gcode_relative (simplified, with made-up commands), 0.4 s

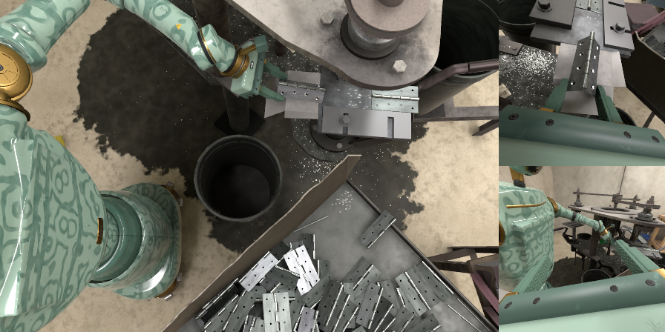R 348 -274 1186, -10 99 -7, 95 12 29, 110. L 579 324 928, 76 -15 -64, -20 -98 -1, 46. Camera 505 -49 1743, -1 22 -98, 100 -3 -1

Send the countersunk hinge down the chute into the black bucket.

T2 G91 G1 X-6.0 Y-4.8 Z12.2 A0.0 B0.0 C0.0 S40.0
